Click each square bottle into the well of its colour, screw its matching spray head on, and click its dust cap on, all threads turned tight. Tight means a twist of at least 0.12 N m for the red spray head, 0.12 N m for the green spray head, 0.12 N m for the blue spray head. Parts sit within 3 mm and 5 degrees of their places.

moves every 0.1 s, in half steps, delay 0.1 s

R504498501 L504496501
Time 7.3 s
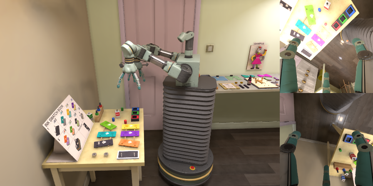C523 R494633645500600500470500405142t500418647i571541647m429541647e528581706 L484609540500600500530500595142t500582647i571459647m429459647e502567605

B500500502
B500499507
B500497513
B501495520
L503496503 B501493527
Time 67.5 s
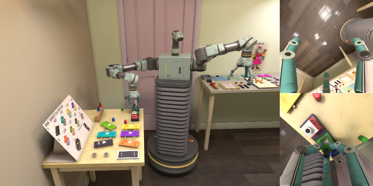C523 R486673584500600500487500599019t500482645i515508646m485510645e440613637 L672609548500600500403500526142t500582647i571459647m429459647e607568564

R503498503500638500500e503518497
R503498503500638500500
R503498503500638500500i476489485
R504498501500634500500
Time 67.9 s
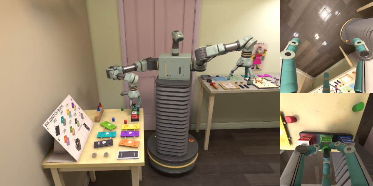C523 R486673584500600500564500577019t500482645i515508646m485510645e440617638 L672609548500600500403500526142t500582647i571459647m429459647e607568564

R504498501500608500500
R504496501500574500500
R504496501500538500500
R504496501500516500500
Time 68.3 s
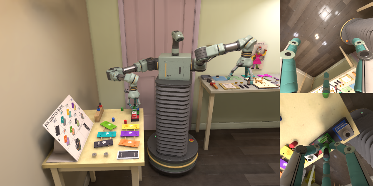C523 R486673584500600500596500528019t500482645i515508646m485509645e441620637 L672609548500600500403500526142t500582647i571459647m429459647e607568564

hold
hold
hold
R504498501500534500500
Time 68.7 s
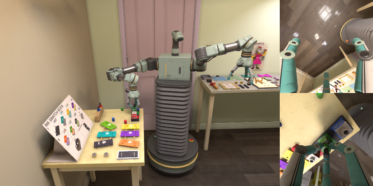C523 R486673584500600500597500523019t500482645i515508646m485509645e441620637 L672609548500600500403500526142t500582647i571459647m429459647e607568564

R504498501500570500500
R504498501500598500500
R502498500500600500500
R502498500500582500500
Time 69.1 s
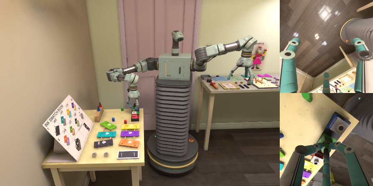C523 R487674584500600500599500484019t500482645i515508646m485509645e441623637 L672609548500600500403500526142t500582647i571459647m429459647e607568564

R502498500500556500500
R502498500500530500500
Ri476490485
hold
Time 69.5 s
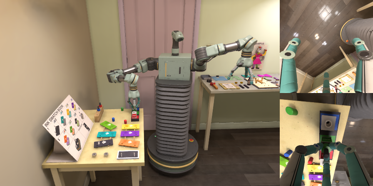C523 R486674584500600500588500453019t500482645i515508646m485510645e442625637 L672609548500600500403500526142t500582647i571459647m429459647e607568564

hold
R504498501500546500500
R502498500500586500500
R502498500500582500500
